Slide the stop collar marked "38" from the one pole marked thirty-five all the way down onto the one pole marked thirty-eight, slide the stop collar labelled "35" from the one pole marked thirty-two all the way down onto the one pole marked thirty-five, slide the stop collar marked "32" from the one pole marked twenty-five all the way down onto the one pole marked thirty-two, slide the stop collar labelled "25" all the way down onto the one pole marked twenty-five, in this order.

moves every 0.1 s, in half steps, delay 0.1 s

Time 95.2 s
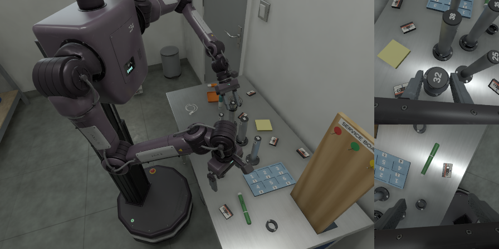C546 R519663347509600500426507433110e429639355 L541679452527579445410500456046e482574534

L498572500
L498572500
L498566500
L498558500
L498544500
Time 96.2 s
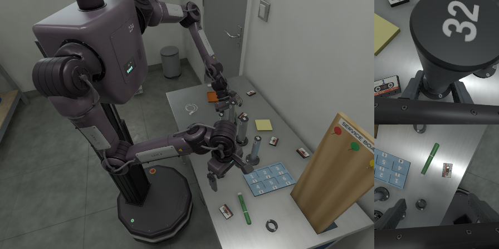C546 R519663347509600500426507433110e429639355 L541704452527579444410500456046e491588524

hold
hold
hold
hold
hold
hold
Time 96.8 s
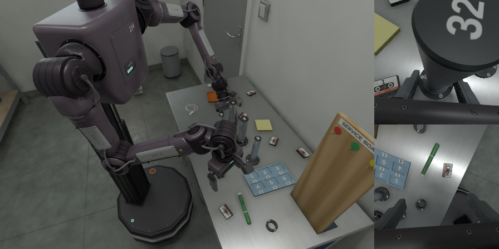C546 R519663347509600500426507433110e429639355 L541705452527579444410499456059e491589524

hold
R502500498497494497460 L495492503
R509500498493486494500 L494482507
R517502498488474489500 L491468512
R526504496481462485500 L488458516
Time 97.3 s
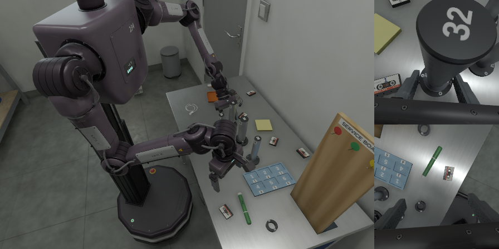C546 R521663347512599497432506427110e429639355 L541702453527579444410500456059e490587525

R534504495474448480500 L487450520
R542504497468436477500 L487446522
R545506500464432478500 L487444522
R545506500462432479500 L486446524
R543506499461430481500 L487446522
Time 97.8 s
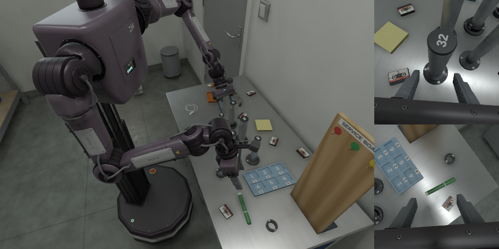C546 R532665347537591482481489402070e425638347 L537688459527579445410500456059e482578534

R541508501459430483500 L487444522
R536508502457432482500 L487444522
R534510502456434484500 L487444522
R533514501456436488500 L485446523
R531514499453436489500 L486444524
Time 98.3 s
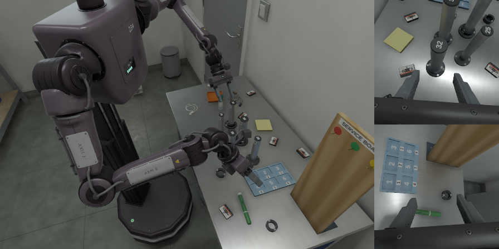C546 R543667348563576481537449422070e425630326 L534673466527579445410500456059e470570541

R527516498453436489500 L486446524
R525518497453438491500 L487446522
R524520495450440493500 L485448519
R523522491450442493500e518482486 L488454518e461496508
R519524488452444495500e521474480 L491466512
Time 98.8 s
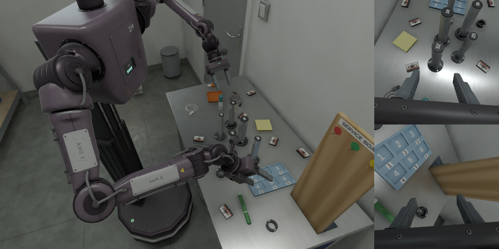C546 R551673347577563491562423485070e431618310 L531658473527579445410500456059e457565545

R515526487451444497500 L494478507
R517526479451446499500 L495492503
R515530481451448501500
R514528476451448501500
R510528472452450504500
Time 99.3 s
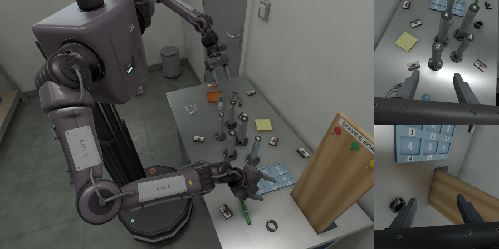C546 R557681343579561503551431552070e437611306 L530655474527579445410500456059e452565545

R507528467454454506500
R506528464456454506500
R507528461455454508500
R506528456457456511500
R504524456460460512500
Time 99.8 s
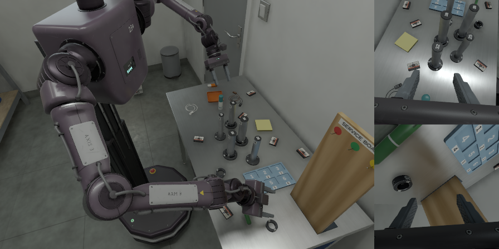C546 R560690333572568509519467592070e445605305 L530655474527579444410500456059e452565545

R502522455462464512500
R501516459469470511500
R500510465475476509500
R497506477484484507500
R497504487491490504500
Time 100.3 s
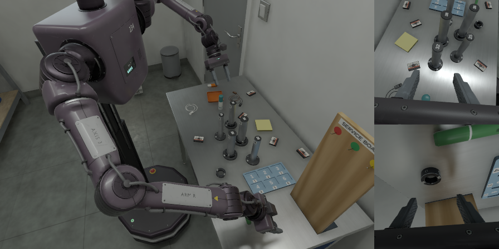C546 R561695323563578507492497600070e453600306 L530655474527579444410500456059e452565545

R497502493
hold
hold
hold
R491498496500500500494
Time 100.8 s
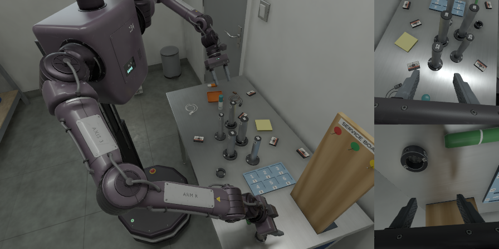C546 R561695321561579507489500599070e454599306 L530655474527579444410500456059e452565545

R484498490
R473498482
R464500478
R459506474
R460510477500500500500
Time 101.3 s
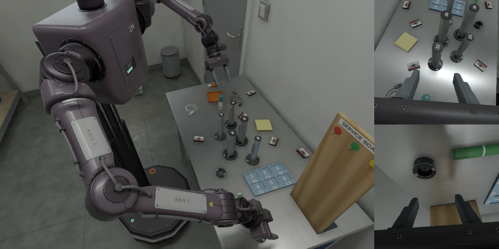C546 R554695317561579507489500599064e450598303 L530655474527579444410500456059e452565545

R471520481
R482530490 L498498500
R491534496
R498532500
R498524500
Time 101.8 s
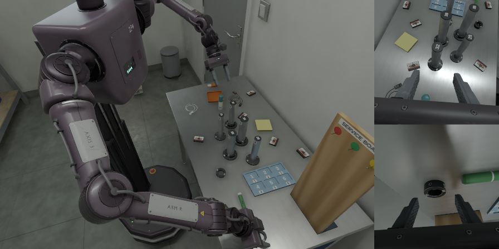C546 R549703314561579507489500599064e447600302 L530655474527579444410500456059e452565545

R498514500
hold
hold
R498498500500500500465
hold
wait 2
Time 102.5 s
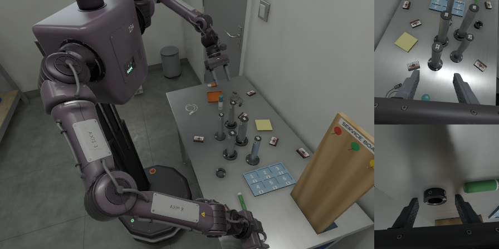C546 R549706314561579507489500599064e448602304 L530654474527579444410500456059e452565545

hold
hold
hold
hold
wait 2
R498490500
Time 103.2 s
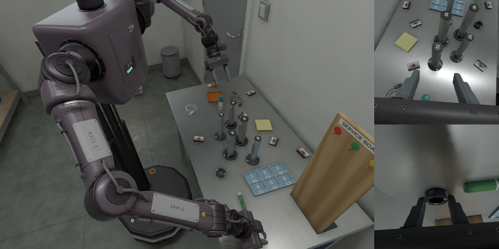C546 R549706314561579507489500599039e448602304 L530655474527579444410500456059e452565545

R498480502
R496464509500496500500
R493452523500494500500
R489442547500494498500
R485438566500494500500
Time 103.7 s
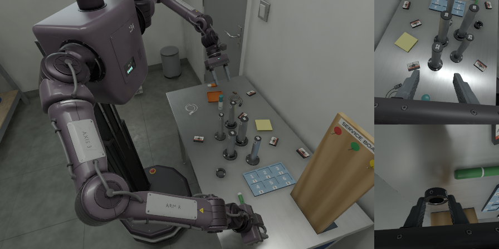C546 R548697318561579508486500599039e446599301 L530655474527579444410500456059e452565545

R482436578500494500500
R483438586500492500500
R482438588500492500500
R482436588500494500500
R480438588500494500500
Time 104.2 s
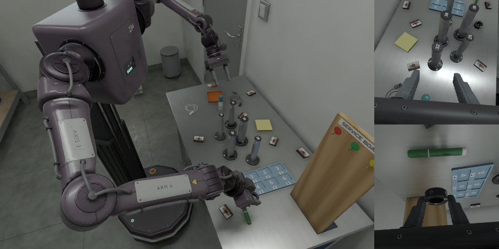C546 R544680341560579512480501598039e442593296 L530655474527579444410500456059e452565545

R482438588502492500500e520488502
R482442588502492500500e527488506
R481448586500492500500e530496513
R480462588500492500500
R483478586500494500500
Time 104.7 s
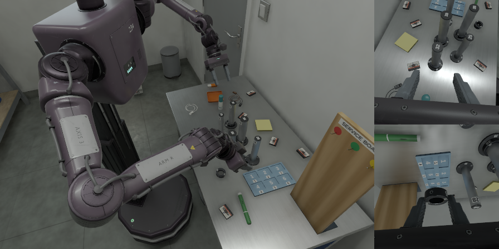C546 R539664365559579516473500596039e447590297 L530654474527579444410500456059e452565545

R482488588500494500500
R480496588500494500500
R481500586500494500500
R481498586500492500500
R481498586500492500500
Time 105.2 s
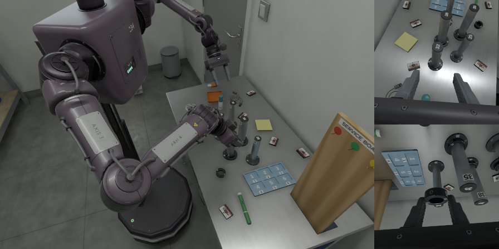C546 R534663390558579520467500594039e457596306 L530655474527579444410499456059e452565545

R481498586502492498500
R481498586502494498500
R479498585500494500500
R479498585500492500500
R481500586500492500500
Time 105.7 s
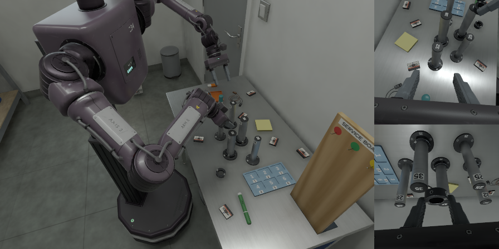C546 R530663415557579524461500592039e467602320 L530655474527579444410500456059e452565545

R482502580500494500500
R484504570500494500500
R487508550
R490508528
R493504511
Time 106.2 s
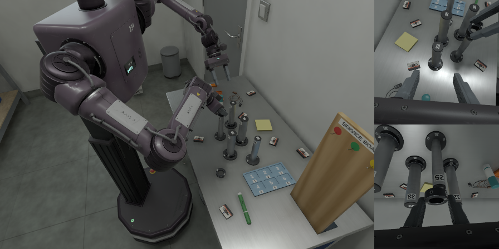C546 R526665434555579527456500590039e474606336 L530655475527579444410499456059e452565545

hold
hold
hold
R500500500503498497500
R500502500503498495500
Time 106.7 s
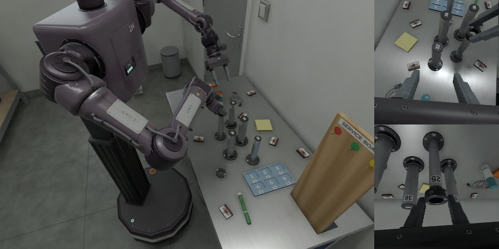C546 R526665435555579527456500590039e474607337 L530655474527579444410500456059e452565545

R498502500503500495500
R498502500503500495500
R498504500501500496500
R498506500
R498508500
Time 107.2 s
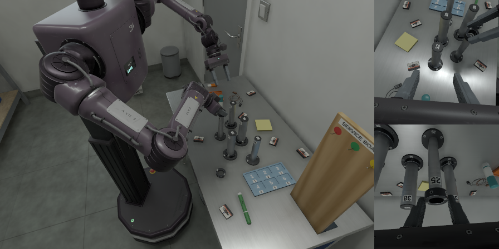C546 R526666435558576529456500590039e475605335 L530655474527579444410500456059e452565545

R498506500
R498504500
hold
hold
R498508500
R498520500
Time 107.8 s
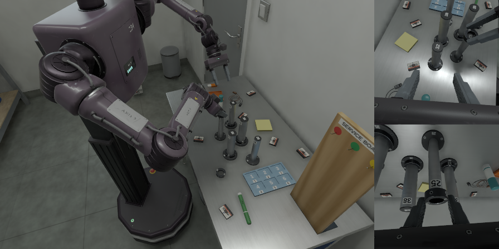C546 R526668435558576529456500590039e475605335 L530655474527579444410500456059e452565545

R498538500
R498554500
R498566500
R498572500
R498572500
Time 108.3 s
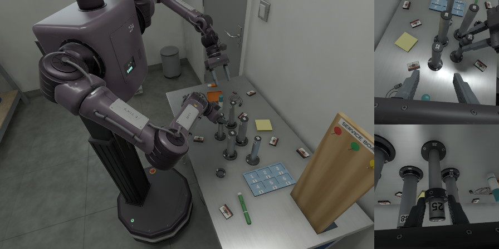C546 R526680435558576529456500590039e475606338 L530655474527579444410500456059e452565545

R498572500
R498568500
R498560500
R498542500
R498528500
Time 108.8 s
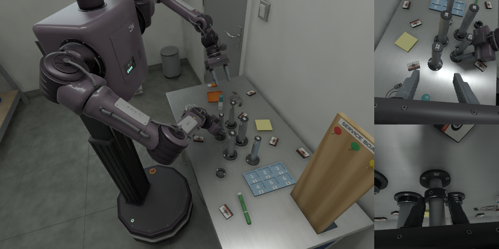C546 R526700435558576529456500590039e474610345 L530655474527579444410500456059e452565545

R498514500
R498506500500500500513
hold
hold
hold
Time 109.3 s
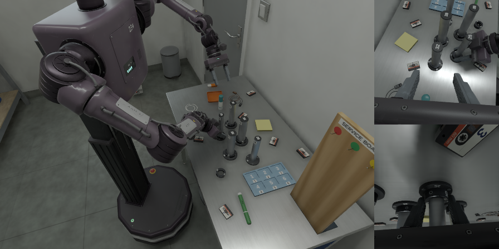C546 R526704435558576529456500590039e473612347 L530654474527579444410500456059e452565545

hold
R497498497
hold
hold
hold
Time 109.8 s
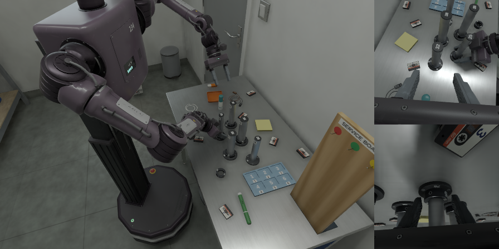C546 R526704435558576529456500590052e473612347 L530655474527579444410500456059e452565545

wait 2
R498488498
R498474498
R498452498
R498432500
R496420499
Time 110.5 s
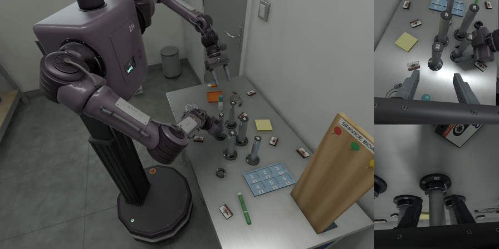C546 R526699435558576529456500590052e474610344 L530655474527579444410500456059e452565545

R498414498
R498412500
R498412500
R498414500
R496412499
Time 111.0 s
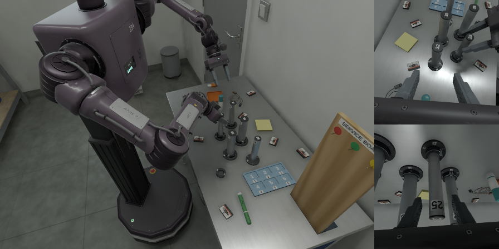C546 R526675435558576529456500590052e475605336 L530655474527579444410500456059e452565545

R488418497
R480428496
R467448491
R458468486
R462486487
